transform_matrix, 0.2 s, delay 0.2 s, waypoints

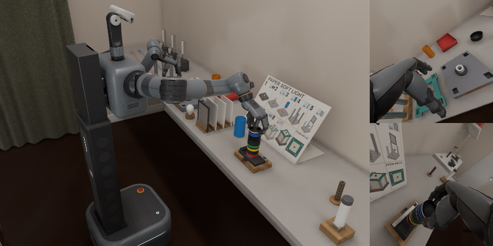R 440 -549 183, 1 1 -100, 16 -99 -1, 46, tips 16 14 123, 26 76 124, 6 77 124, -14 42 57. L 458 208 169, 0 0 -100, -100 0 0, 96, tips 17 13 122, 29 -106 123, 6 -107 125, -18 -107 121. Base. Camera -453 -1362 902, 47 72 -51, 84 -54 0
right matrix: 0.987 0.160 0.010 0.440 0.160 -0.987 0.015 -0.549 0.012 -0.013 -1.000 0.183; gripper: 0.046; thumb: 0.016 0.014 0.123; index: 0.026 0.076 0.124; middle: 0.006 0.077 0.124; ring: -0.014 0.042 0.057
left matrix: 0.000 -1.000 0.000 0.458 -1.000 0.000 0.000 0.208 0.000 0.000 -1.000 0.169; gripper: 0.096; thumb: 0.017 0.013 0.122; index: 0.029 -0.106 0.123; middle: 0.006 -0.107 0.125; ring: -0.018 -0.107 0.121
base: 0.000 0.000 0.000

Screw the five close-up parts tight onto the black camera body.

right matrix: 0.718 -0.696 -0.002 0.439 -0.696 -0.718 0.009 -0.548 -0.008 -0.005 -1.000 0.182; gripper: 0.032; thumb: 0.017 0.029 0.122; index: 0.025 0.070 0.124; middle: 0.006 0.071 0.123; ring: -0.013 0.042 0.057
left matrix: 0.000 -1.000 -0.001 0.458 -1.000 0.000 0.000 0.206 0.000 0.001 -1.000 0.169
